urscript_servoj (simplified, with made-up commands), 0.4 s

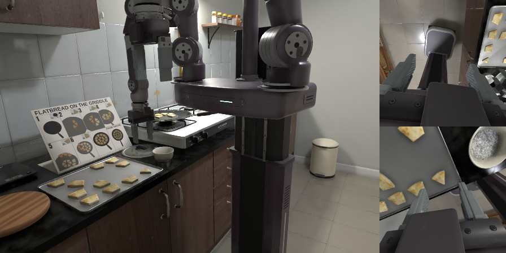R joints 54 2 76 103 24 -1 16, 176 -353 147, 0 0 -100, -100 7 0, 56. L joints -32 8 10 109 0 54 32, 350 6 425, 0 0 -100, 0 -100 0, 94. Torso joints 881. Base. Camera 709 533 464, -64 -72 -26, -74 67 -4
right: servoj([0.9492, 0.0344, 1.3285, 1.7890, 0.4200, -0.0122, 0.2750])
right: rq_move(102)
left: servoj([-0.5629, 0.1409, 0.1707, 1.8942, -0.0021, 0.9369, 0.5641])
left: rq_move(0)
set_torso([0.881])
set_base([0.000, 0.000, 0.0000])

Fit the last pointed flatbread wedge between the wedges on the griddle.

right: servoj([0.8496, 0.0532, 1.6178, 1.4681, 0.5529, 0.0033, 0.3651])
left: servoj([-0.5616, 0.1408, 0.1714, 1.8944, -0.0003, 0.9361, 0.5616])
set_base([0.000, 0.000, 0.0002])
